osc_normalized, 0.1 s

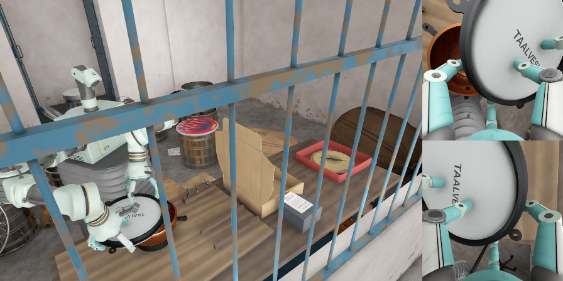R 514 -423 208, -11 36 -93, 28 -88 -37, 90, tips 0 -50 146, 45 31 147, -45 31 147. L 466 -269 208, 12 -36 -93, 28 -88 38, 90, tips 0 49 146, 45 -31 147, -46 -31 146. Base. Camera 1038 -807 822, -39 79 -46, 91 42 -6

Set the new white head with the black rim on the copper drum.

[0.000, 0.000, 0.000, 0.000, 0.000, 0.000, -0.06, 0.000, 0.000, 0.000, -0.013, -0.008, 0.000, 0.016, -0.008, 0.000, 0.000, 0.000, 0.000, 0.000, 0.000, 0.000, -0.06, 0.000, 0.007, 0.000, 0.000, 0.000, 0.000, 0.000, 0.000, 0.000, -0.041, 0.001, -0.033]
